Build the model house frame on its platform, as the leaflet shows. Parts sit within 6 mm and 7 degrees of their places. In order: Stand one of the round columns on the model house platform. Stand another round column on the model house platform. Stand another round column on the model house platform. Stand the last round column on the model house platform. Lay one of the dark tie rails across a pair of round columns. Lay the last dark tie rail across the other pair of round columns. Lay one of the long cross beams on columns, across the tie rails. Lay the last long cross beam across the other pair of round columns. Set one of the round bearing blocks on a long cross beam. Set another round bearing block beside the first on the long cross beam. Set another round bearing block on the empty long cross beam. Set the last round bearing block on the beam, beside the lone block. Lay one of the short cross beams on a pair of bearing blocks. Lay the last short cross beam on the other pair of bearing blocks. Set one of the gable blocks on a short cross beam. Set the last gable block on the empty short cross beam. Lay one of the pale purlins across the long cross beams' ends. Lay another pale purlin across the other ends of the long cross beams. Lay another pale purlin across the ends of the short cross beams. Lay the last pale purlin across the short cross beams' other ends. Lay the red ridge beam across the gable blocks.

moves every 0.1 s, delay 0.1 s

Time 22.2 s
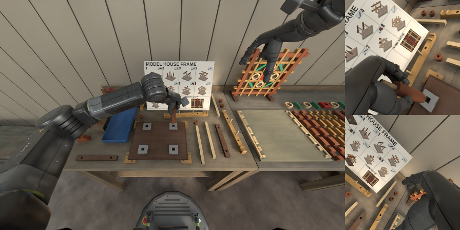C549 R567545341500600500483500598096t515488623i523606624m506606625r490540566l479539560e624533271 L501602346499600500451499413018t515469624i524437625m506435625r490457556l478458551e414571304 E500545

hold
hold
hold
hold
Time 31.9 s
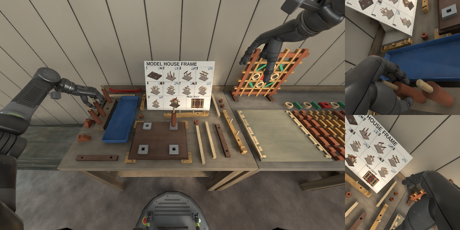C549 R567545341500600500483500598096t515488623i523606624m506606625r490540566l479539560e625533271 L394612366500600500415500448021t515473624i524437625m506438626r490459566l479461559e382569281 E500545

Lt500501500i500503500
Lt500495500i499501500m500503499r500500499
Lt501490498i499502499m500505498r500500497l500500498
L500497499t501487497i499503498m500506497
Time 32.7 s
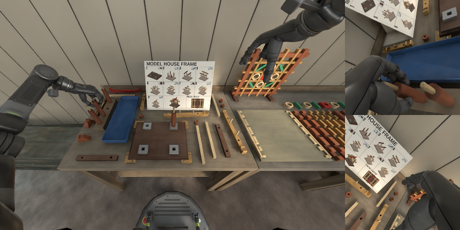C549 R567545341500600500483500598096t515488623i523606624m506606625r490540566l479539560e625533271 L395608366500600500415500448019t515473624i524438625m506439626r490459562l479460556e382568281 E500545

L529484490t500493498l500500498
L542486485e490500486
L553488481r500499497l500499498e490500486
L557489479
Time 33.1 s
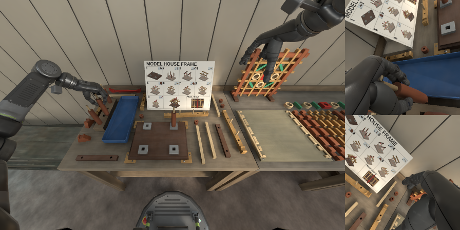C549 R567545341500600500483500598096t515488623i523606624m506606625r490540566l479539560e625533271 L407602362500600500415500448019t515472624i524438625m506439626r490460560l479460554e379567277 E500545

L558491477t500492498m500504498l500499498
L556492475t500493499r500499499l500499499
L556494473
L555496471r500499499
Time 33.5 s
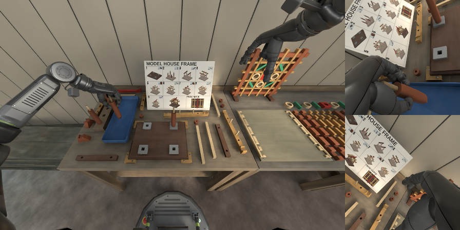C549 R567545341500600500483500598096t515488623i523606624m506606625r490540566l479539560e625533271 L429599353500600500415500448019t515473624i524438625m507439625r490458557l478459552e377567274 E500545

L554497469500501500500t500492498
L552498468e503500504
L552498468t500491498i500504499
L552497468t500490498m499505498
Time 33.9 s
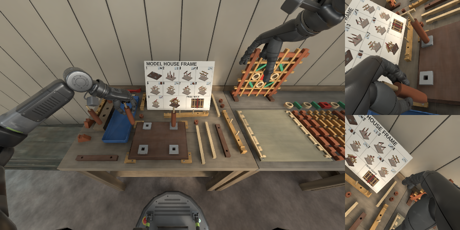C549 R567545341500600500483500598096t515488623i523606624m506606625r490540566l479539560e625533271 L450598341499600500414500449019t515472624i524438625m507439625r490458556l478458551e378569275 E500545

L554497468t500493498i500503499m499504498
L554498469i499503499
L553498470t500492498i499504499m500505498
L553499469500501499500t500493498i499503499m500504499
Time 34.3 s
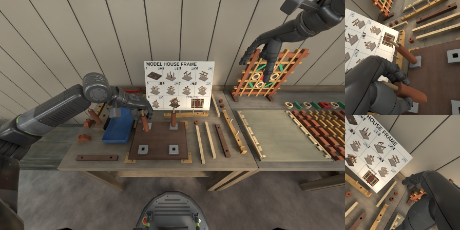C549 R567545341500600500483500598096t515488623i523606624m506606625r490540566l479539560e625533271 L471598330499600500414500449019t515472624i524438625m506439625r490458556l478458551e383570281 E500545

L553500468m500503499
L551501468
L548502469
L542504473
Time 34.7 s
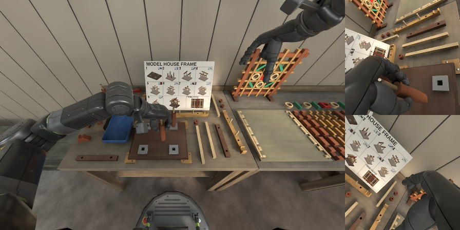C549 R567545341500600500483500598096t515488623i523606624m506606625r490540566l479539560e624533271 L491599317500600500414500450019t515472624i524438625m506439625r490458556l478458551e394574291 E500545

L529508481e526505515
L516510489
L505507495
hold
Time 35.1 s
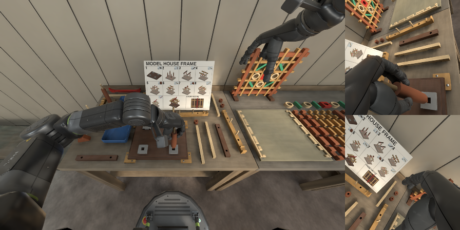C549 R567545341500600500483500598096t515488623i523606624m506606625r490540566l479539560e624533271 L502602311500600500414500449019t515472624i524438625m506439625r490458556l478458551e405576298 E500545

hold
hold
hold
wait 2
L497500500
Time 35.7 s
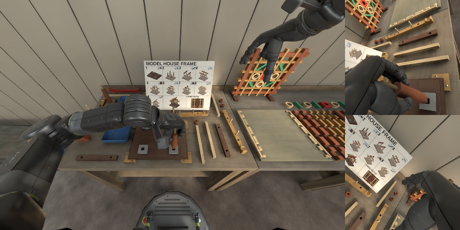C549 R567545341500600500483500598096t515488623i523606624m506606625r490540566l479539560e624533271 L502602311500600500414500449019t515472624i524438625m506439625r490458556l478458551e405577298 E500545

hold
hold
hold
L499504498501500500500
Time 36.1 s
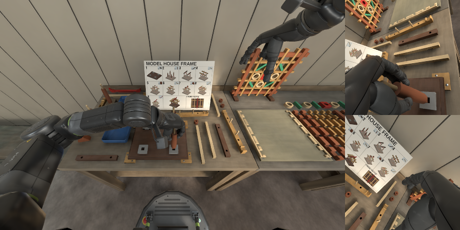C549 R567545341500600500483500598096t515488623i523606624m506606625r490540566l479539560e624533271 L502602311500600500414500450019t515472624i524438625m506439625r490458556l478458551e405577297 E500545

L498508497503500499500
L498510497
L499508498
L500508499
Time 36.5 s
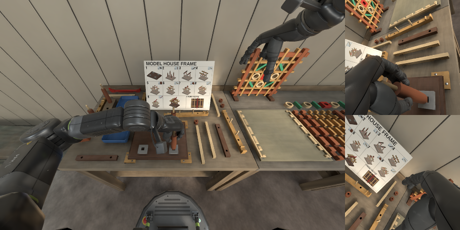C549 R567545341500600500483500598096t515488623i523606624m506606625r490540566l479539560e624533271 L501605311501600503414502450019t515472624i524438625m506439625r490458556l478458551e404579296 E500545

L499509499
L499508499
L499506499
hold
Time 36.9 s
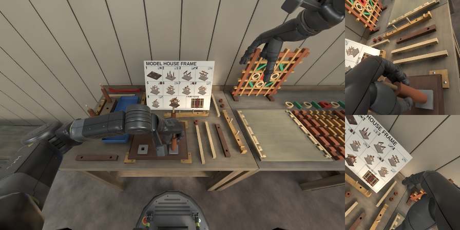C549 R567545341500600500483500598096t515488623i523606624m506606625r490540566l479539560e624533271 L501609310501600503414502450019t515472624i524438625m506439625r490458556l478458551e403581295 E500545

hold
L499499499
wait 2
Lt500497499i500501499m500502499
Lt500501500i500501500m500501500
Li500499500m500499500
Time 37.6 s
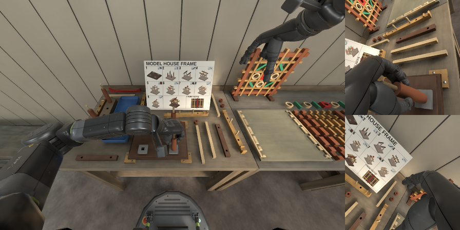C549 R567545341500600500483500598096t515488623i523606624m506606625r490540566l479539560e624533271 L501610310501600503414502450020t515473624i524438625m506439625r490458556l478458551e403581294 E500545

Lt500501500i500498500m500498500
Lt500502500i500497500m500497500
Lt500503500i500497500m500497500
Lt500508500i500490500m500489500r500501502l500501501
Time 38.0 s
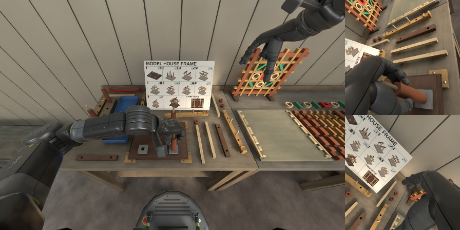C549 R567545341500600500483500598096t515488623i523606624m506606625r490540566l479539560e624533271 L501610310501600503414502450024t515475624i524435625m506436626r490458556l478458551e403581294 E500545

Li500490500m500489499r500502506l501503503
Lt500504500l501502505
Lm500497500
Lr500500502l500500502
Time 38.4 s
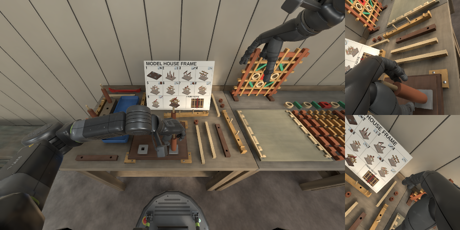C549 R567545341500600500483500598096t515488623i523606624m506606625r490540566l479539560e624533271 L501610310501600503414502450041t515481624i524425625m506425625r490460562l479461555e403581294 E500545

Lr500500502l500500502
L499492499r500500502
L499478499r500500502l500500502
L499462500500498500500r500500502l500500502
L498451500500495500500
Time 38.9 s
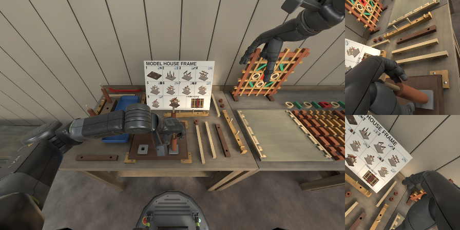C549 R567545341500600500483500598096t515488623i523606624m506606625r490540566l479539560e624533271 L501606310501600503414502449042t515481624i524425625m506425625r490460564l478461558e403580295 E500545

L494444502500493500500
L489443504500491500500
L481449509500490500500
L473458514499490500500
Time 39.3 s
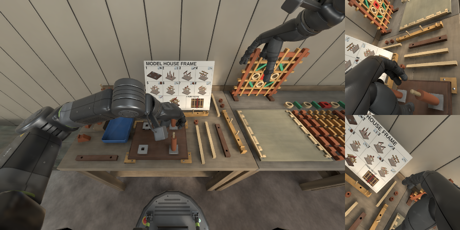C549 R567545341500600500483500598096t515488623i523606624m506606625r490540566l479539560e624533271 L499586312501600503418502442042t515481624i524425625m506425625r490460566l478461559e405568300 E500545

L463473519499489500500
L455489522499488500500
L450503524500487500500e462500472
L448511524500486500500
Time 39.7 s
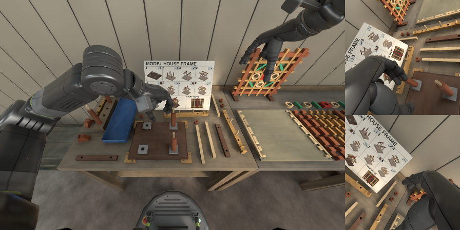C549 R567545341500600500483500598096t515488623i523606624m506606625r490540566l479539560e624533271 L487575318501600502428502431042t515481624i524425625m506425625r490460566l478461559e397562297 E500545

L447512523500485501500
L446509521500486501500
L445504520500485500500
L445499518500485500500
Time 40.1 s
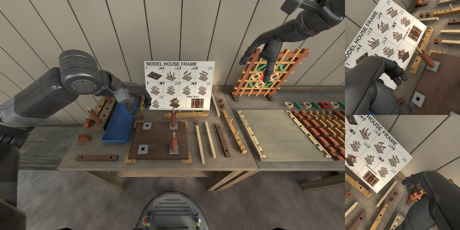C549 R567545341500600500483500598096t515488623i523606624m506606625r490540566l479539560e625533271 L466579328500600502443501418042t515481624i524425625m506425625r490460566l478461559e384563284 E500545

L445498518500485500500
L445502519500485500500
L446505520500486500500
L446505520499486500500
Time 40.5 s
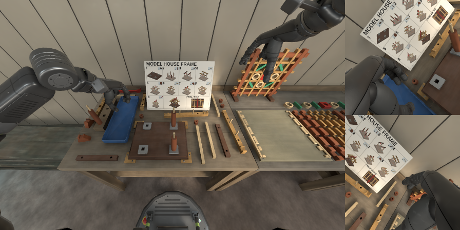C549 R567545341500600500483500598096t515488623i523606624m506606625r490540566l479539560e625533271 L445580336500600501460501408042t515481624i524425625m506425625r490460566l478461559e374562272 E500545

L445501519499486501500
L444497517500486501500
L444496515500487501500e491492482
L444499514500488500500e492492483
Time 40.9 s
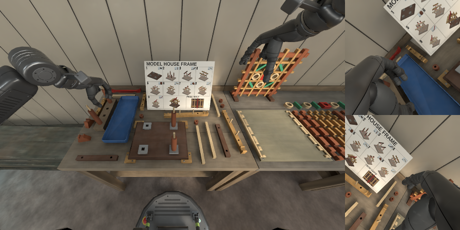C549 R567545341500600500483500598096t515488623i523606624m506606625r490540566l479539560e625533271 L423581343500600500478500402042t515481624i524425625m506425625r490460566l478461559e370561264 E500545

L447507514500488500500
L451518512500489500500
L461531510500491500500
L472542507500492501500
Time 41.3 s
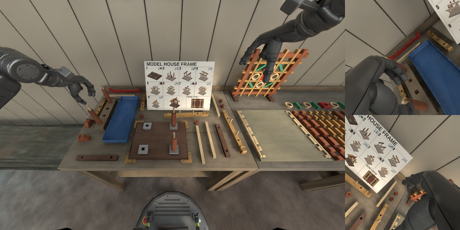C549 R567545341500600500483500598096t515488623i523606624m506606625r490540566l479539560e625533271 L403584349500600499494500400042t515481624i524425625m506425625r490460566l478461559e367559258 E500545

L484545503501494501500
L494539500
L499525499
L501511499
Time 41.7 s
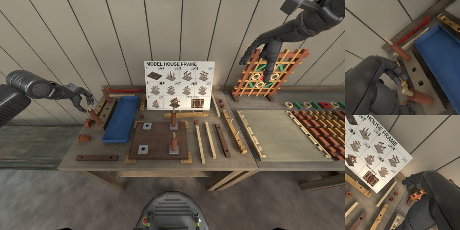C549 R567545341500600500483500598096t515488623i523606624m506606625r490540566l479539560e625533271 L394600351500600500502500400042t515481624i524425625m506425625r490460566l478461559e367562254 E500545

hold
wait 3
L501498500
L502498500
hold
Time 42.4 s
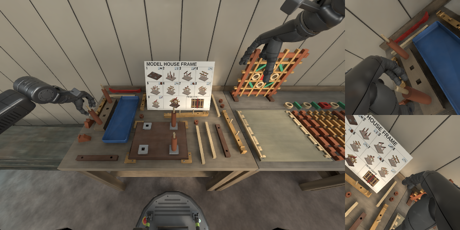C549 R567545341500600500483500598096t515488623i523606624m506606625r490540566l479539560e625533271 L394603351500600500502500400042t515481624i524425625m506425625r490460566l478461559e366562254 E500545

hold
hold
L501506499
L500513498499500500500
L500519498
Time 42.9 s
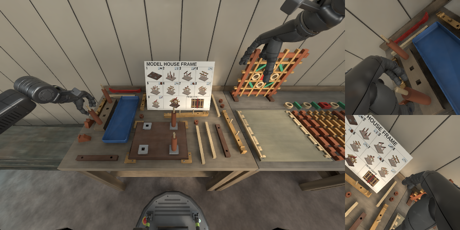C549 R567545341500600500483500598096t515488623i523606624m506606625r490540566l479539560e625533271 L395604351500600500502500400042t515481624i524425625m506425625r490460566l478461559e367562254 E500545

L500518499
L501514499
L500509499
hold
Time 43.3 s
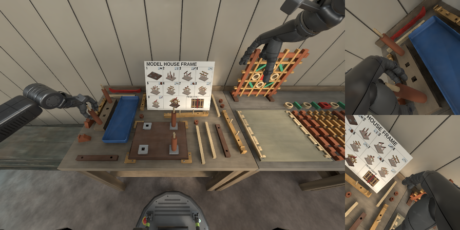C549 R567545341500600500483500598096t515488623i523606624m506606625r490540566l479539560e625533271 L395611351500600499502499400042t515481624i524425625m506425625r490460566l478461559e367564253 E500545

hold
L501499499
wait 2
Lt500496500i500504500m500505500
hold
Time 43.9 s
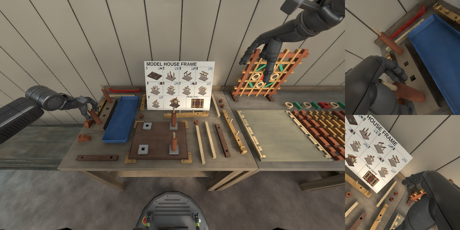C549 R567545341500600500483500598096t515488623i523606624m506606625r490540566l479539560e625533271 L395612351500600499502499400041t515481624i524425625m506425625r490460566l478461559e367564253 E500545

Li500504500m500505500
Lt500497500i500504500m500505500
Li500504500m500505500
Lt500497500i500504500m500505500
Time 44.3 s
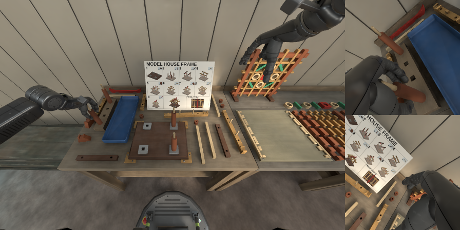C549 R567545341500600500483500598096t515488623i523606624m506606625r490540566l479539560e625533271 L395612351500600499502499400031t515477624i524430625m506432625r490460566l478461559e367564253 E500545

Lt500497500i500504500m500505500
Lt500497500i500504500m500505500
Lt500497500i500504500m500505500
Lt500497500i500504500m500503500
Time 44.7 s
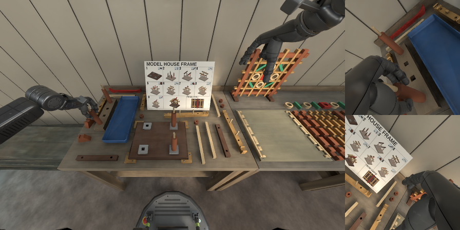C549 R567545341500600500483500598096t515488623i523606624m506606625r490540566l479539560e625533271 L395612351500600499502499400023t515474624i524435625m506438626r490460566l478461559e367564253 E500545

Lt500501500i500504500m500500499
Li500504500
Lt500499500i499500500m500502499
Lt501493499i499501499m500504499r500500499
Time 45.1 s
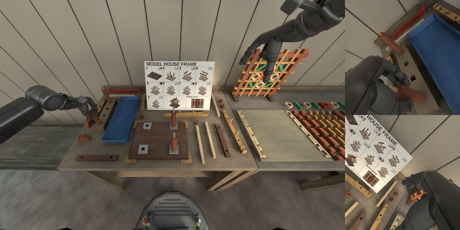C549 R567545341500600500483500598096t515488623i523606624m506606625r490540566l479539560e625533271 L395612351500600499502499400022t515475624i524439625m506438625r490460566l478461559e367564253 E500545

Lt501489498i499502499m500505499r500500497l501500497
hold
L500494500i500503499r500500497
L500486500i500504499m500505498r500500497l501499497
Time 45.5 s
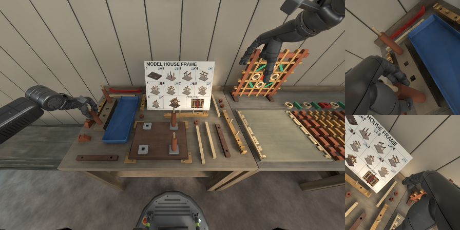C549 R567545341500600500483500598096t515488623i523606624m506606625r490540566l479539560e625533271 L395612351500600499502499400019t515473624i523438625m506439625r490460563l479461557e367564253 E500545

L504480499
L509479498r500500497
L521481497r500500497l500500498
L536483497t500491498m500506498l500500498
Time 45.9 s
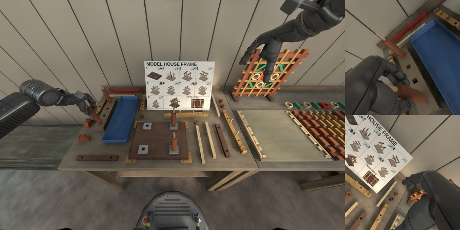C549 R567545341500600500483500598096t515488623i523606624m506606625r490540566l479539560e625533271 L397605351500600499503499400019t515473624i524439625m506439625r490460560l479460554e367563254 E500545

L549485496500501500500r500499498l500500498e507503519
L557486495i499504499r499499498l500499498e510503525
L559487495t501489497e513507528
L559489495m500506497r499499499e517510532
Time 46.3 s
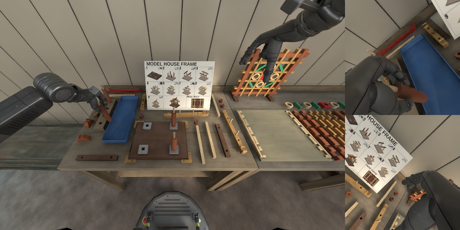C549 R567545341500600500483500598096t515488623i523606624m506606625r490540566l479539560e625533271 L416600349500600499502499400019t515473624i524439625m506439625r490459557l479459552e369564260 E500545

L559490495500501500500l500499499
L560492495i499505498r500498499
L560496495500501499500
L560500494
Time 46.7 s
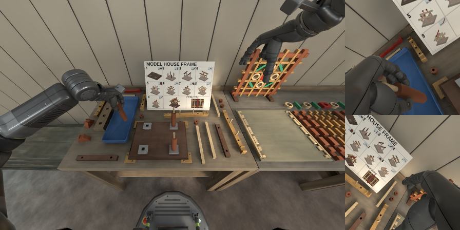C549 R567545341500600500483500598096t515488623i523606624m506606625r490540566l479539560e625533271 L439597348500600500501500400019t515473624i524439625m507439625r490458556l478458551e377568274 E500545

L557503494
L551505495501501500500
L539508496e525506522
L523512497
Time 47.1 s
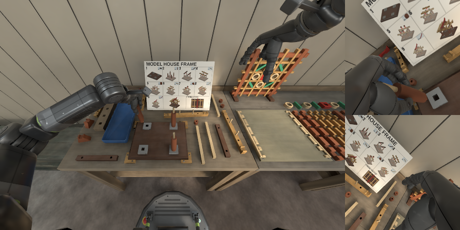C549 R567545341500600500483500598096t515488623i523606624m506606625r490540566l479539560e624533271 L460598346500600500500500400019t515473624i524439625m507439625r490457556l478458550e390573287 E500545

L508510498
L502506498
hold
hold
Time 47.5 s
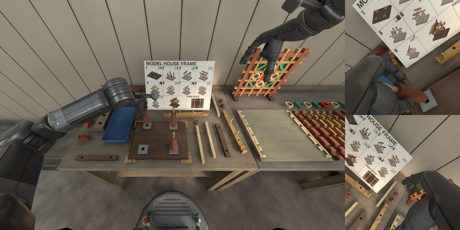C549 R567545341500600500483500598096t515488623i523606624m506606625r490540566l479539560e625533271 L464602345500600500500500400019t515473624i524439625m507439625r490457556l478458550e393574290 E500545

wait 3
L498499499
hold
L498499499t499489497i500504499m499507497
hold
